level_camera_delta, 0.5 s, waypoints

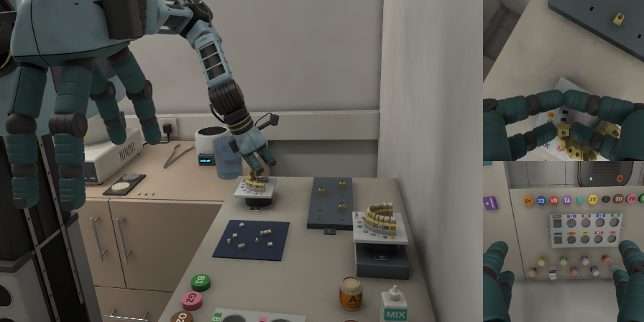R -127 114 333, 0 100 0, 23 0 97, 112, tips 19 -66 131, 19 66 131, -19 66 131, -19 -66 131. L 29 423 1010, 36 93 10, 28 0 -96, 0, tips 19 6 108, 19 -7 108, -19 -14 109, -19 14 109. Base. Camera 489, -3 36 93, 100 8 0

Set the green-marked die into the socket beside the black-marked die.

R500500500t500500500i500500500m500500500r500500500 L498503498498501498500t500499499i500501499m500502499r500497499 B500500500
